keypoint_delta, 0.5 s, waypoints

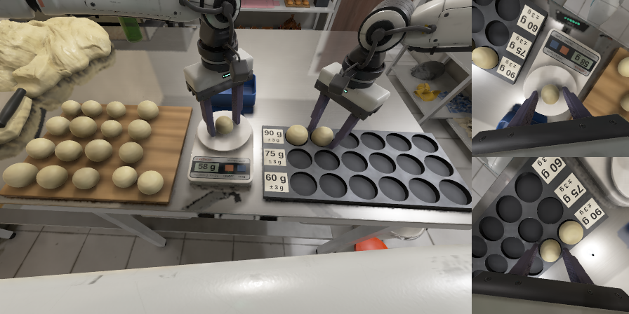R 233 391 335, 0 100 0, -56 0 83, 65. L -30 361 345, 0 100 0, -83 0 -56, 64. Base. Head -4 56. Camera 419, 0 83 56, 100 0 0

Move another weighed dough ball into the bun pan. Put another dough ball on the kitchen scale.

R490465500500501500501501501 L494465495 E500500
